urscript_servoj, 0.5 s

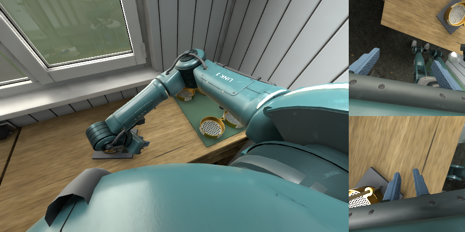R joints 82 8 -109 101 -111 100 165, 382 -61 920, 20 -45 -87, -93 -38 -1, 26. L joints 142 68 -108 105 -62 114 -140, 355 349 1277, 0 0 -100, 0 -100 0, 110. Torso joints 473. Base. Head -31 51. Camera 95 -39 1396, 55 -32 -77, -51 -86 0
servoj([1.4277, 0.1346, -1.9038, 1.7666, -1.9313, 1.7540, 2.8881]) # right
rq_move(194) # right
servoj([2.4865, 1.1822, -1.8863, 1.8294, -1.0890, 1.9979, -2.4428]) # left
rq_move(0) # left
set_torso([0.473])
set_base([0.000, 0.000, 0.0000])
set_head([-0.5333, 0.8817])

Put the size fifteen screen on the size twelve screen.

servoj([1.4502, 0.4827, -2.0257, 2.1180, -2.0438, 1.7141, 2.9636]) # right
set_base([0.000, 0.000, -0.0001])
